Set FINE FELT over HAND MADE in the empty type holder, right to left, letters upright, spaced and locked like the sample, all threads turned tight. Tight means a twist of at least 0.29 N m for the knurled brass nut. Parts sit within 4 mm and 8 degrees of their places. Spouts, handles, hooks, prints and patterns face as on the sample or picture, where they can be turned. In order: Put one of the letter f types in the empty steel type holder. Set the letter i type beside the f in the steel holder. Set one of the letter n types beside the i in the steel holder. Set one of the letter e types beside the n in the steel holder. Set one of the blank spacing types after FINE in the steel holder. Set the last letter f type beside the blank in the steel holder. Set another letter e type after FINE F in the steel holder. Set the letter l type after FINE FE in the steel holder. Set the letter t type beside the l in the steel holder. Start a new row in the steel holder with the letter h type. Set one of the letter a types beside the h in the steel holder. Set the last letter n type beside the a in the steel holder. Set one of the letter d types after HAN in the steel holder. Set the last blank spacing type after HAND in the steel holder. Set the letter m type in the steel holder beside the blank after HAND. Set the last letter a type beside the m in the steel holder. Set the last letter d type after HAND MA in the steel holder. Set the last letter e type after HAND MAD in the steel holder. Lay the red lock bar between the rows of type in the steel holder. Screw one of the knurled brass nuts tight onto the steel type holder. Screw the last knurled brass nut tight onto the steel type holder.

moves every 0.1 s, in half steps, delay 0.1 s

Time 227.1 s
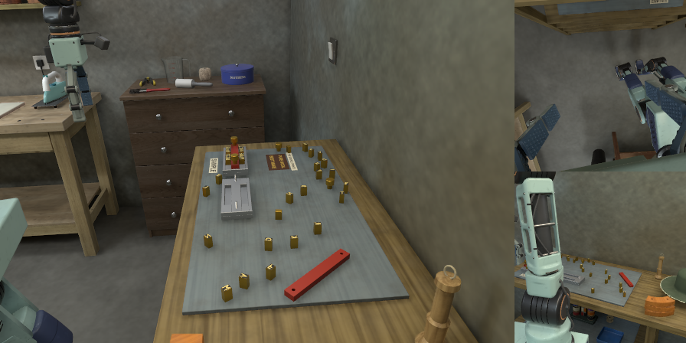C526 R388567478500600499527499404138e357476399

hold
B501501500
B502504499
B503508497
B505512495
B508516494
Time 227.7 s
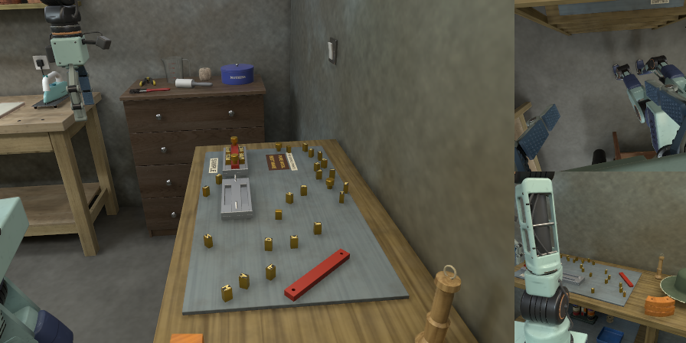C526 R389567480500600500526500404138e357476402

B510520493
B511523492
B512526490
B513528489
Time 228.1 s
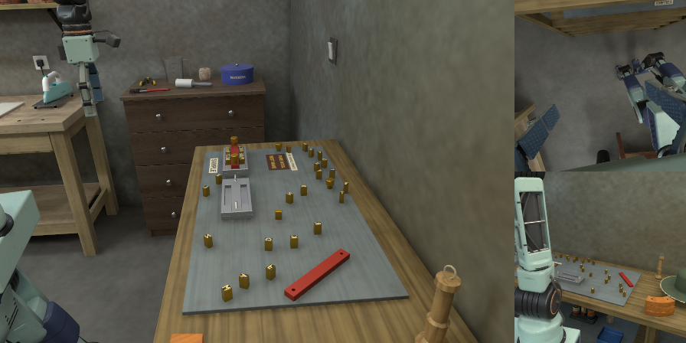C526 R393567489500600500524500403138e360476413

B515531488
B516532488
B516534488
B517536487
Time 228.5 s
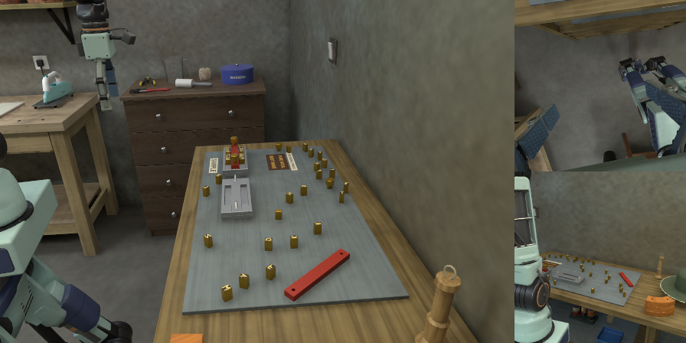C526 R399567501499600499521500402138e362476424

B518537486
B518538486
B518538486
B518537486
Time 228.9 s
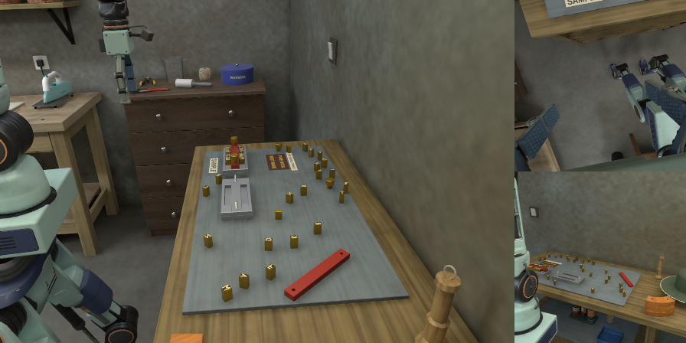C526 R407567516499600500517500401138e367476441

B517536486
B516535487
B516534488
B515532488
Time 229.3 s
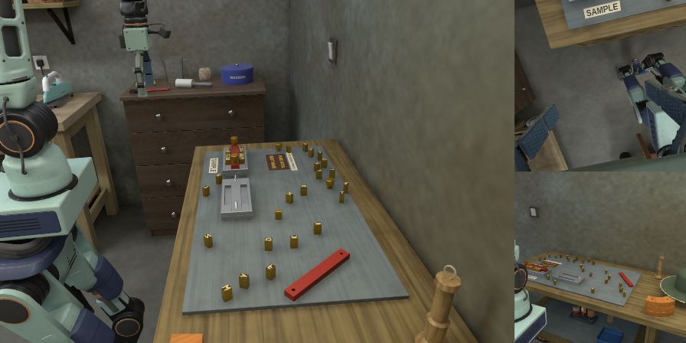C526 R415567531499600499513500401138e372476458

B514529489
B513526490
B512524491
B510521492
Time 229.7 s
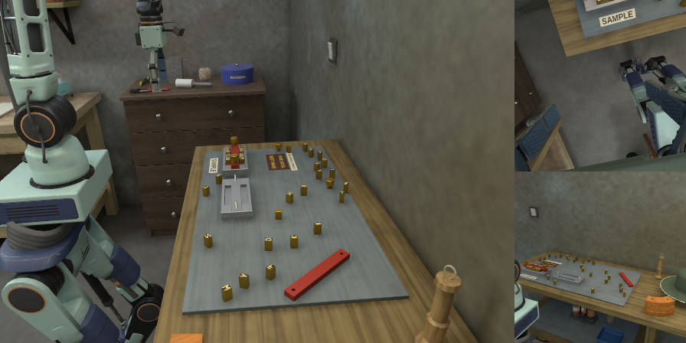C526 R423567544499600499509500400138e378476474

B508518494
B506514495
B504510496
B503506498
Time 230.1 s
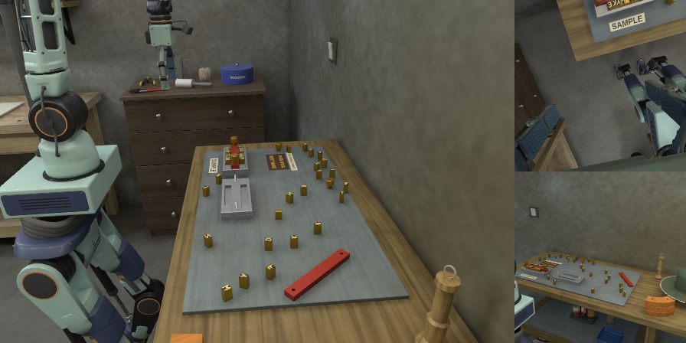C526 R428567551499600499507499400138e381476480

hold
hold
hold
hold
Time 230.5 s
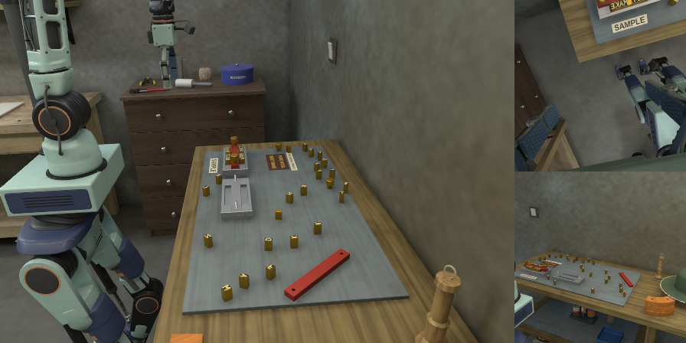C526 R428567552499600499507500400138e381476481

hold
R509502499500502500460
R520506497500504500460
R550514493501510498460
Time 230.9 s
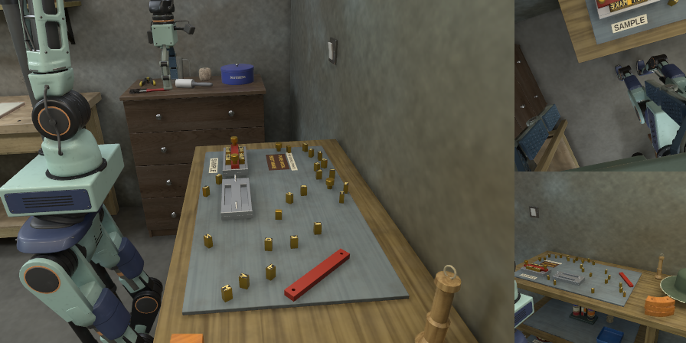C526 R429567552500600499506499400137e382476481

R580524488501514496460
R603534483500518496460
R616540482500522496460
R620542484500522496460
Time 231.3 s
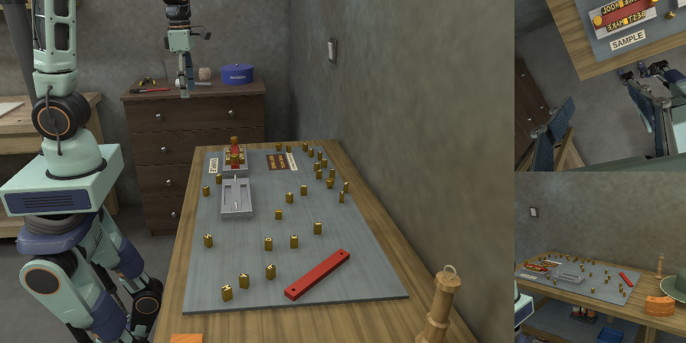C526 R444572549501600499496499400086e393477481

R620542484500522494460
R622544482500524494471
R620542484500522494500
R622542482500522494500
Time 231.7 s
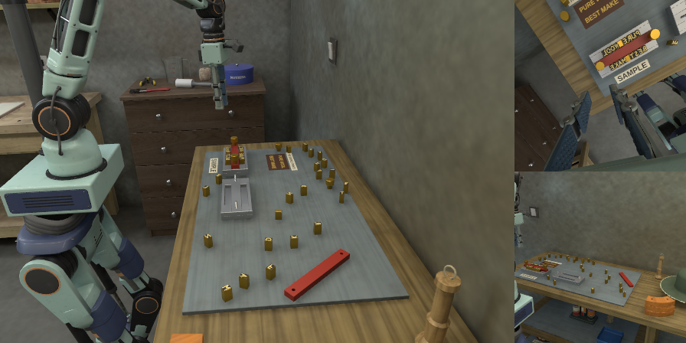C526 R474583544504600498476499403028e418486484

R620542484498522493500e577548510
R620544482498522493500
R622544482500524494500
R622540482498524493500
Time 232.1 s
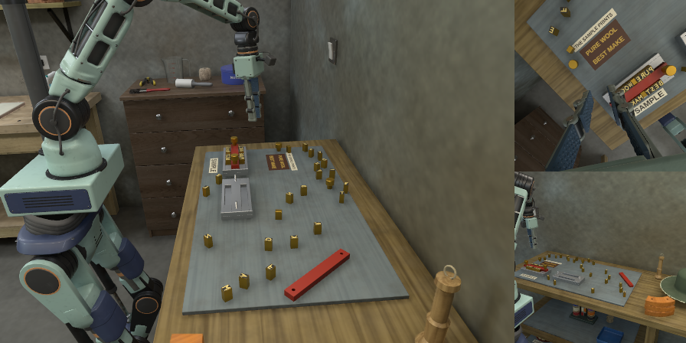C526 R497591540507600496463499407028e431495486

R620534484498522493500
R617530485498520493500
R611530484498520493500
R588528489500516496500
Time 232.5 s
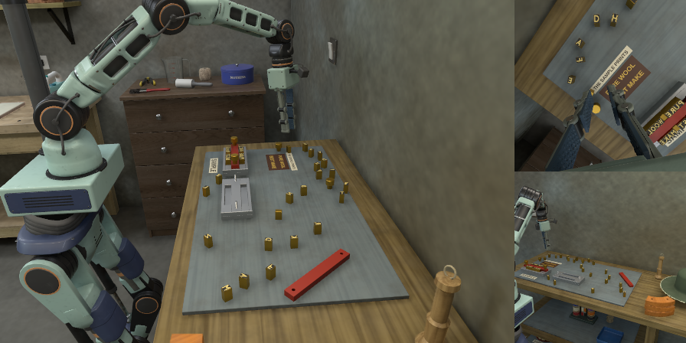C526 R524600536509599493447499415028e447511492

R560524493500512496500
R531518497
R511512500
R502504501
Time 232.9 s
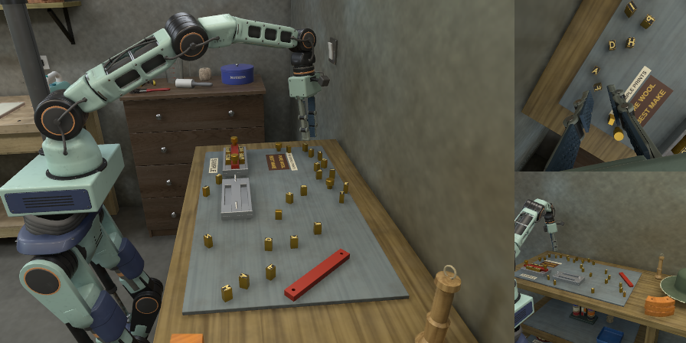C526 R538606533510599492439499421028e454525496

hold
hold
R504508501500502500500
R506518502
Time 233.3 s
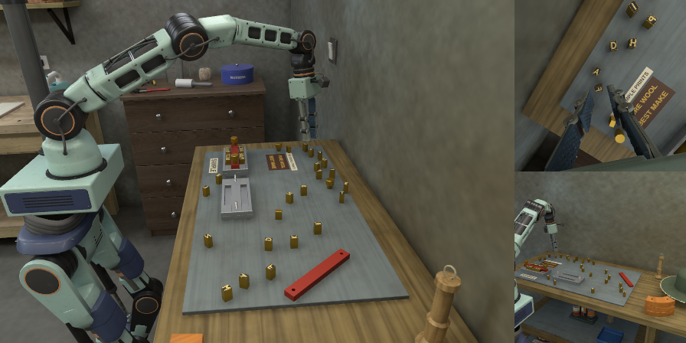C526 R538606533511599492439500420028e454525496

R505528504500502500500
R505530504498502499500
R501532503
R500530500500502500500
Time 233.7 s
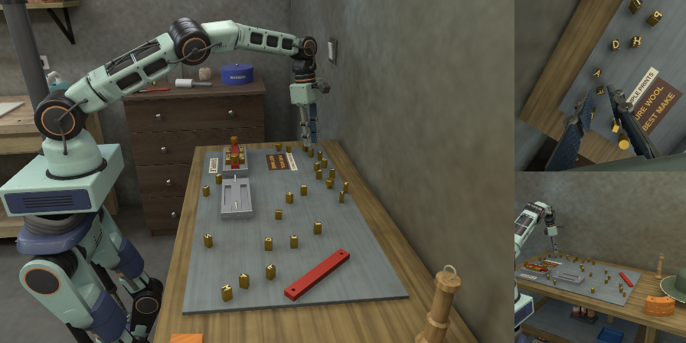C526 R539612534510599491438499422028e456529498

R501522498
R500514500
hold
hold
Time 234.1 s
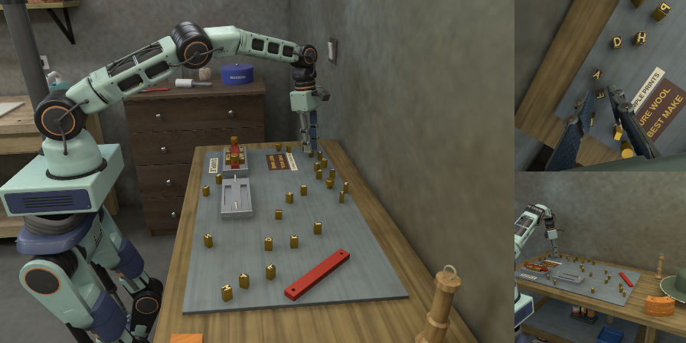C526 R539617534510599491437499422028e456530498

R500500500
hold
R500500500500500500481
hold
hold
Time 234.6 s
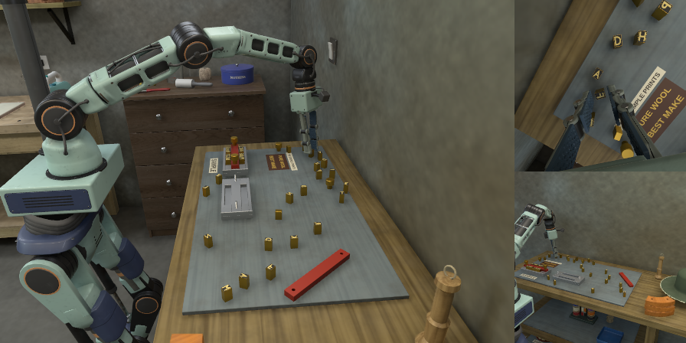C526 R539617534510599491437499422026e456530498

hold
hold
R500500500500500500494
R500498500
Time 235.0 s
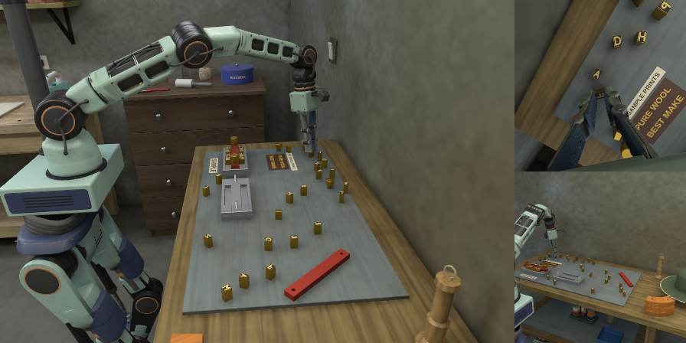C526 R539617534510599491437499422015e456530498

R500486500500498500500
R498472495500494500500e499486487
R487458478500482500500
R474450456500466500500
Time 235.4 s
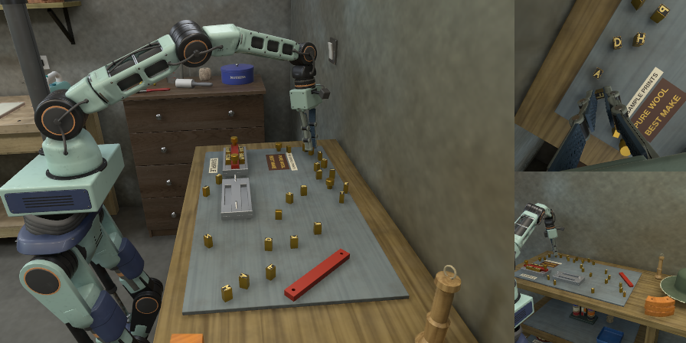C526 R539614534510599491439499421015e456529497

R457458428502444501500
R444474406501426503500
R437488395499416502500
R432496391499410502500e446440383
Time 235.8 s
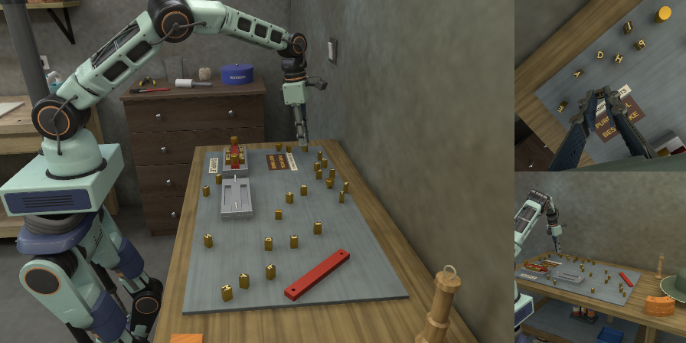C526 R528605516514599498483500401015e444506473

R431500390499410504500e447458386
R432502391499412504500e447472392
R434502392499412502500e446482396
R434502392499412502500e446492400
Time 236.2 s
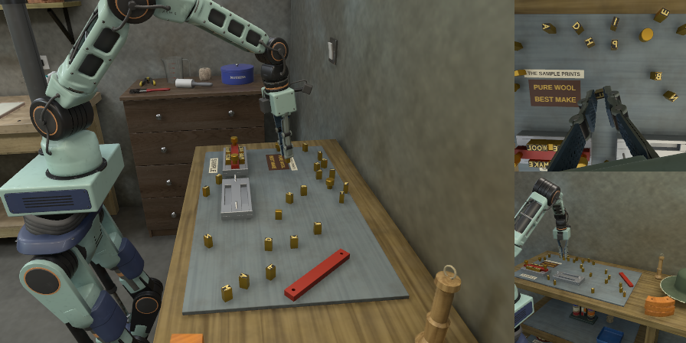C526 R515605496513599505541500409015e434499455

R434500392499412504500e446502405
R434502393499412504500e448510407
R435502394501412503500
R439502397501416503500
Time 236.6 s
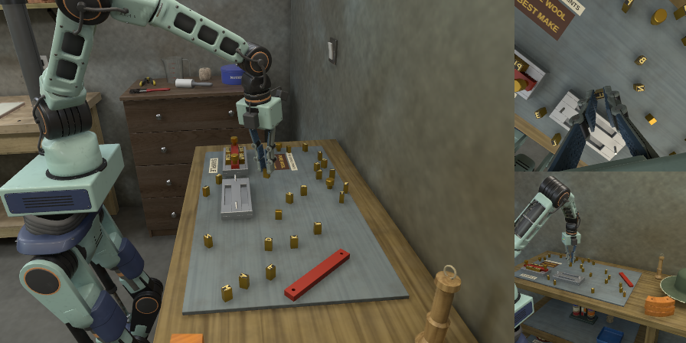C526 R499605472506599512589500455015e421498434

R451502419499434502500
R467504447499454502500
R483504472497476501500
hold
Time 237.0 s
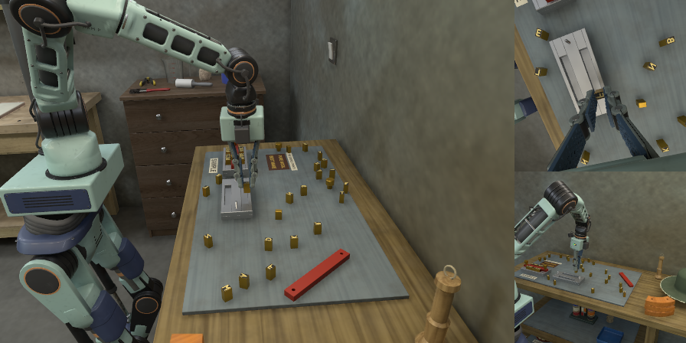C526 R488605455499599515600500504015e412502420

R500500500500498500500
hold
hold
R500512500
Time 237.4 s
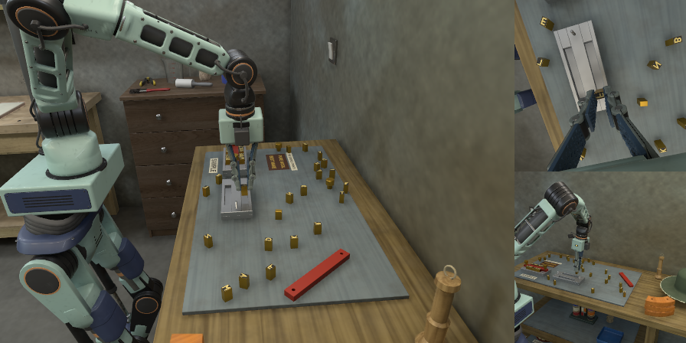C526 R488605453499599514600500508015e411502420

R501524498502502501500
R499528497
R499522497
R501518498
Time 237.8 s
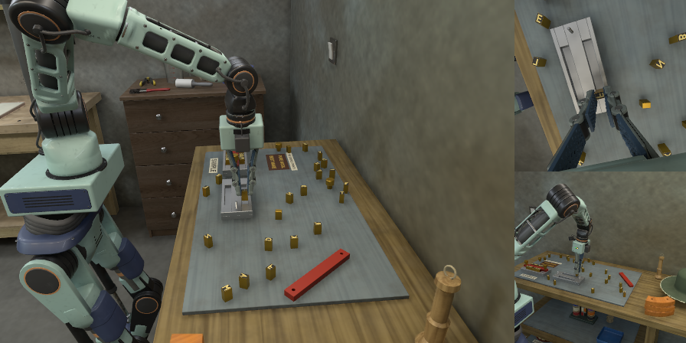C526 R487610453498599515600501507015e413504418

R501514498
R501512496
R501508498
R501504498
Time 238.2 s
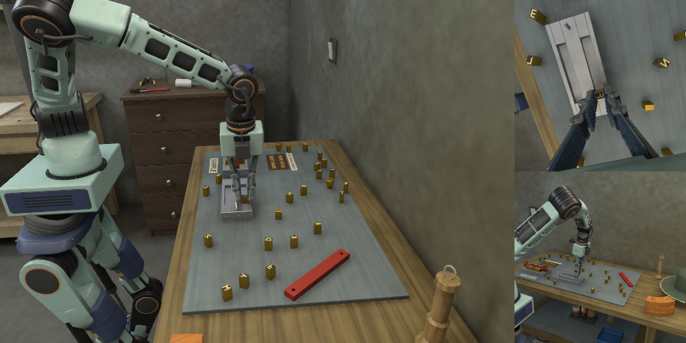C526 R488613453498599515600501507015e414505418

hold
hold
R500504500500500500513
hold
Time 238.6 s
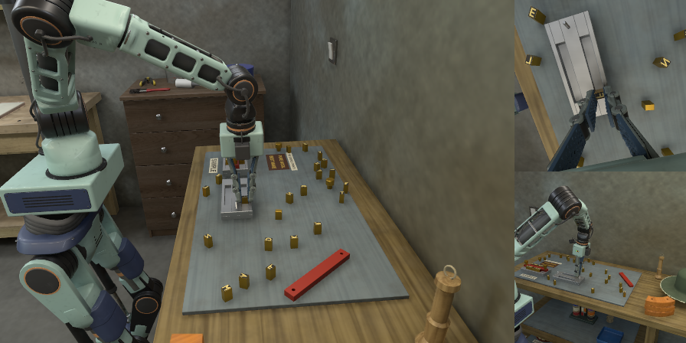C526 R488613452498599515600501507018e414505418

hold
hold
R500492500
R500480500e493498497
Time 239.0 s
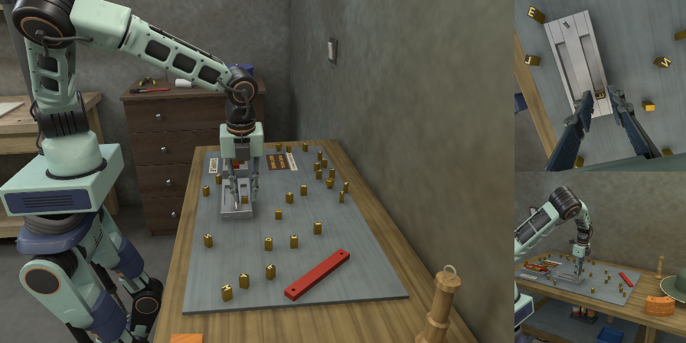C526 R488613453498599515600501507028e414505418

R504468501
R511460506
R530466522504504501500
R555480542506508500500
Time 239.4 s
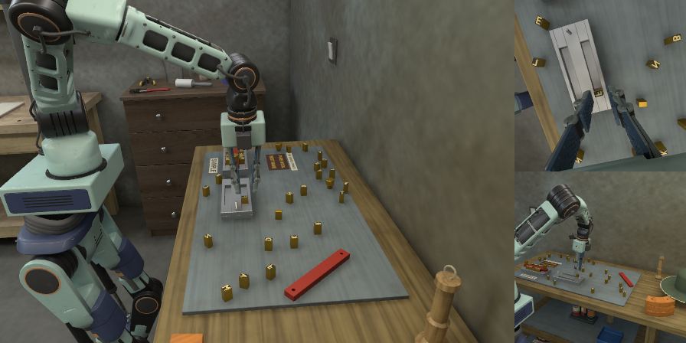C526 R489606454499599515600500506028e412504418

R581494557508512501500
R597498571511514500500
R602500575509516499500
R604500576510516497500e583552540
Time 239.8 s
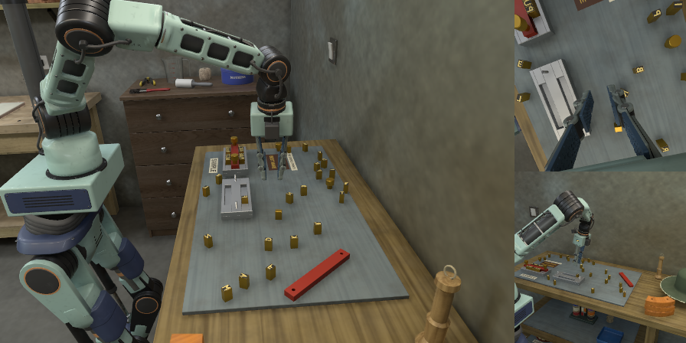C526 R508605467499597522600501497028e426510423

R606500577510516497500
R606500575511516498500
R604500576510516495500
R603502573510516495500
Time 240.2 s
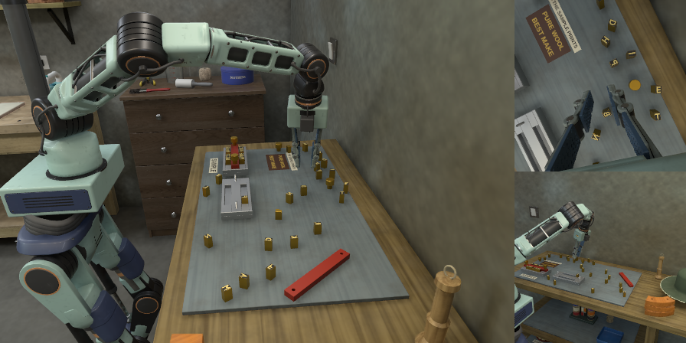C526 R534605485503595530599502484028e449525438

R591504565508514495500
R568510547506510496500
R542508529504506495500
R520508510501504496500
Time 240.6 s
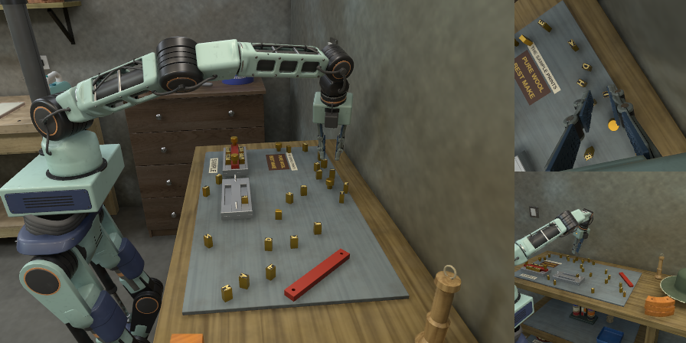C526 R548606495506594534597502477028e458534449

R506504500
hold
R500500500
hold
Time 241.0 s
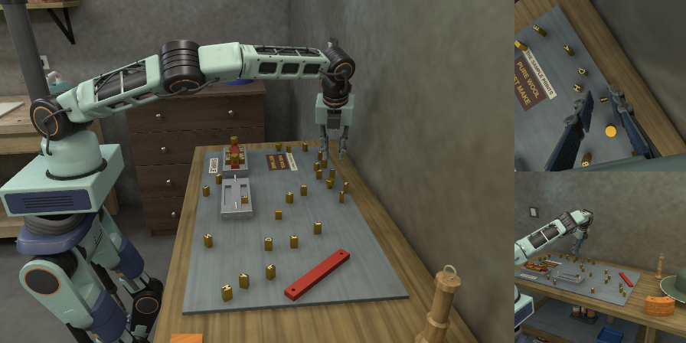C526 R550607496508594534597501476028e459536451

hold
R501508498
R501516498502502501500
R501524496
R501528496500502500500
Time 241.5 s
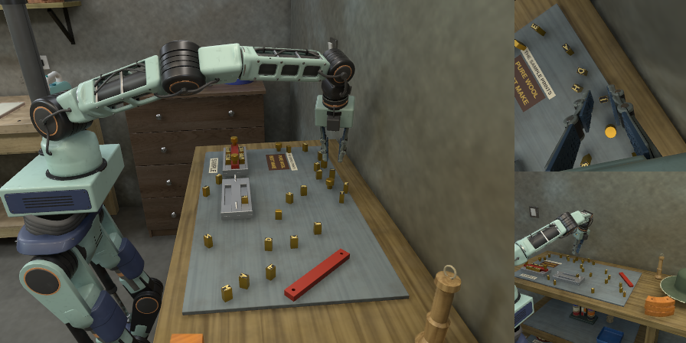C526 R550609496508593535597501475028e459537451

R500530500
R499528502
R500520500
R501512498
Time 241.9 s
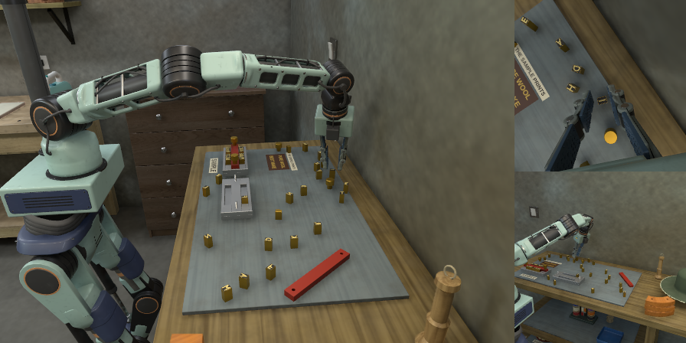C526 R550615496508593535597501474028e460539450

R500506500
R500502500
hold
hold
R500500500500500500481
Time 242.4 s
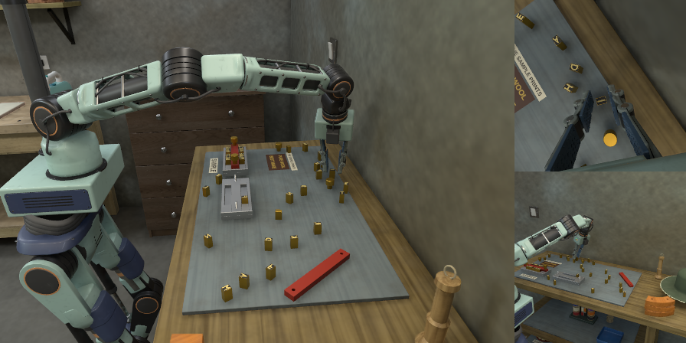C526 R550617495508593535597501474028e460539450

hold
hold
hold
hold
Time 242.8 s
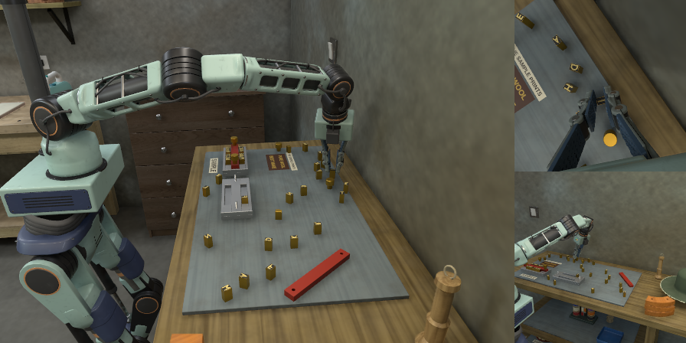C526 R550617495508593535597501474015e460540450

hold
R500492500500500500494
R498476499
R485458490500498500500e487476482
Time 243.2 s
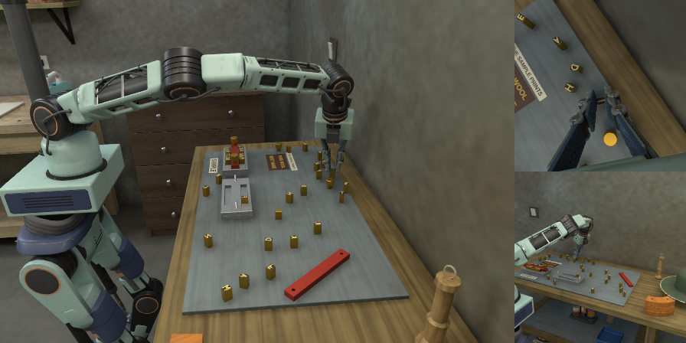C526 R550616495508593535597501474015e460539450

R464446478500494500500e473458460
R437446459500490500500e453442437
R408458444502486501500e435436417
R391476433501482503500e420440412
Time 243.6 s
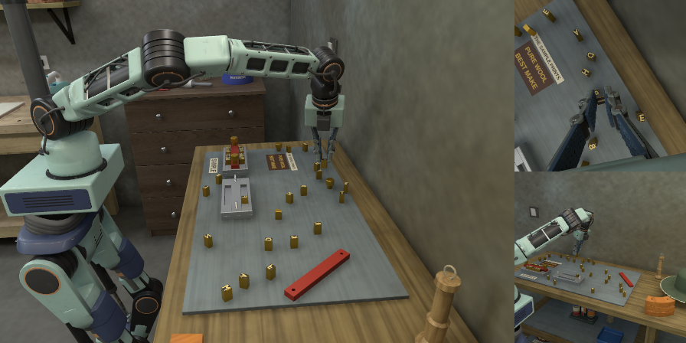C526 R540605489508594535598500479015e453530441

R386490429501482503500e418452417
R386498429501482503500e415460425
R384500428501482503500e412466432
R384502428500480504500e412472439
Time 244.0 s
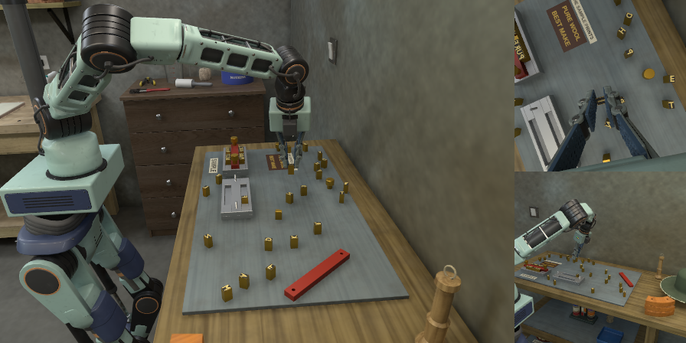C526 R511602472503593536600499494015e429516420

R390502430500480504500e415478448
R401506439499484502500e422482457
R422510453499488502500
R452512469501492503500
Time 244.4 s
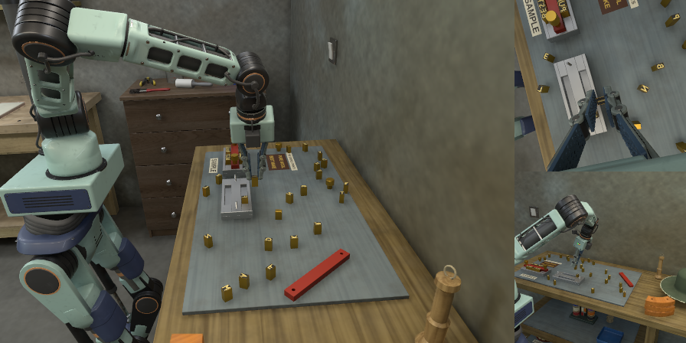C526 R490603459499593536600500505015e411511410

R482512487501496503500
R495508496
R500504500
hold
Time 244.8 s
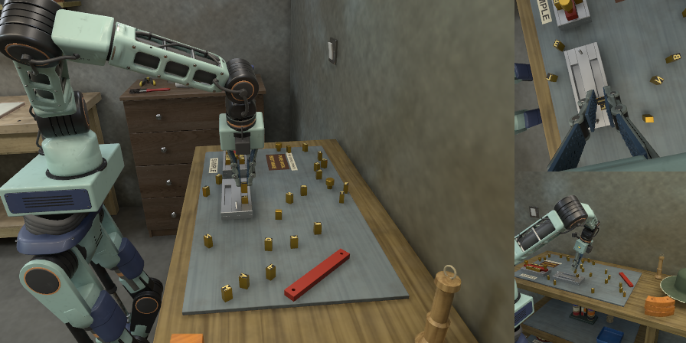C526 R487605458497593536600501507015e410512409

hold
hold
R500512500
R498524499503500499500
R498526499
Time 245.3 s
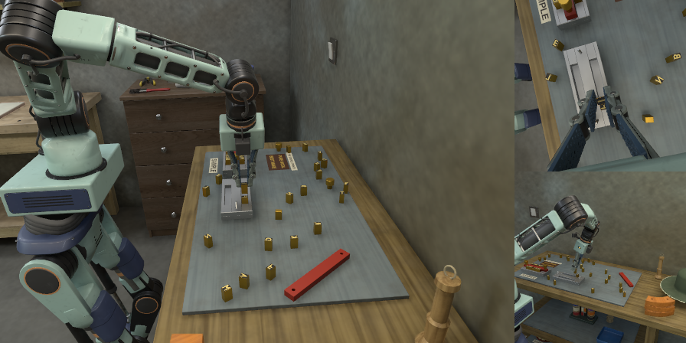C526 R487606458497593536600501507015e410512409

R499522497502500501500
R501518498
R501516496
R500512496
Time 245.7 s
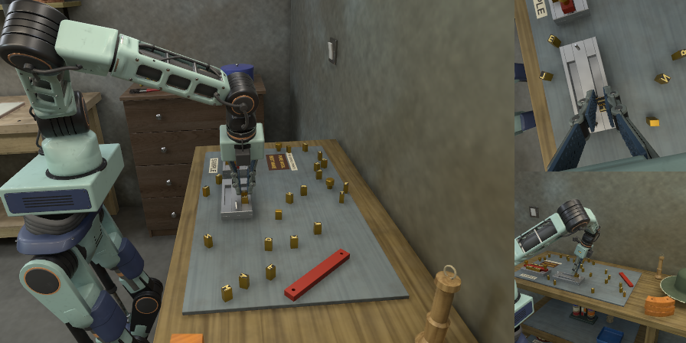C526 R487612457497593538600501507015e411516407

R501508498
hold
hold
R500502500500500500513
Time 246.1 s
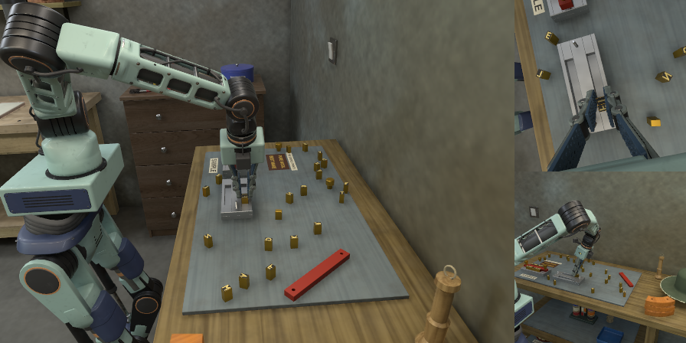C526 R487613457497593538600500507015e412516407

hold
hold
hold
R500494500
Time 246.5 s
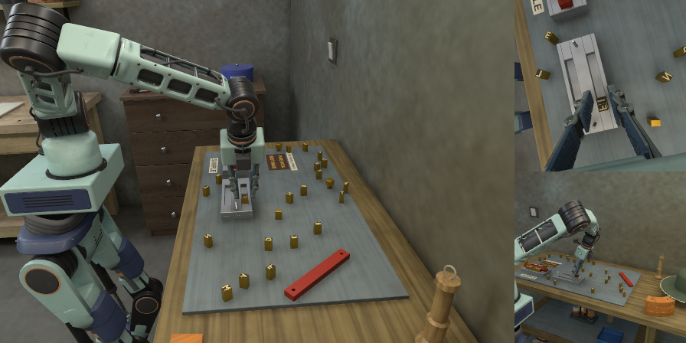C526 R487613457497593538600500507028e412516407

R500484500
R510472502496508500500
R530464505489520500500
R553470512480538501500
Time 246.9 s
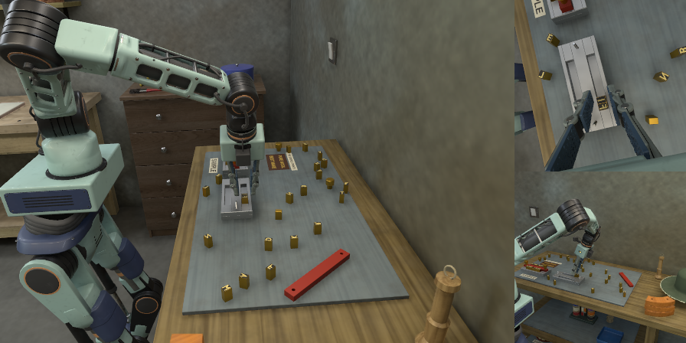C526 R488610457498593536600501505028e411514408

R575486516473556503500
R588498521469564508500e573470594
R593504520468566511500e591494599
R581510518470560510500e587512587
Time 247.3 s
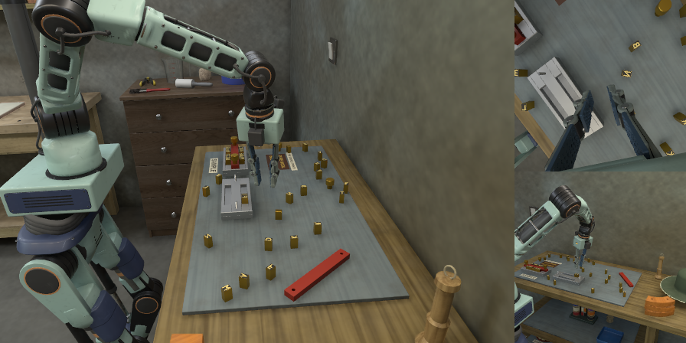C526 R503606460504598518594502467028e422505425

R561516515477546509500e571524566
R536518507487528506500e546522541
R515516501495512502500
R503510499
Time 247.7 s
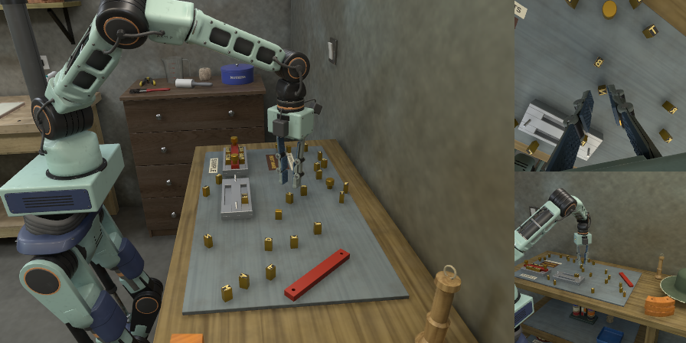C526 R517609463499600500577501436028e438509439

hold
hold
hold
R500510500500504500500
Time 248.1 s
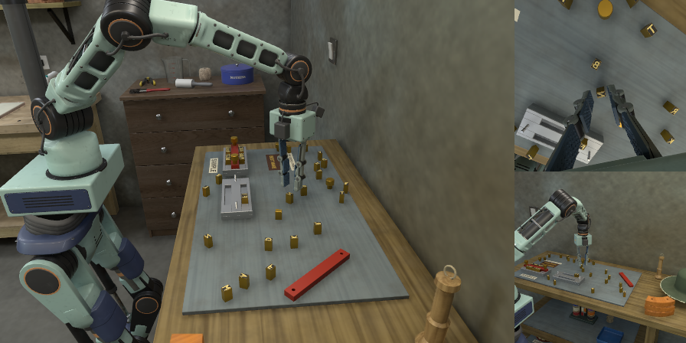C526 R517611462499600500576501435028e439510439

R500520500500508500500
R502524501
R500522500500502500500
R500518500
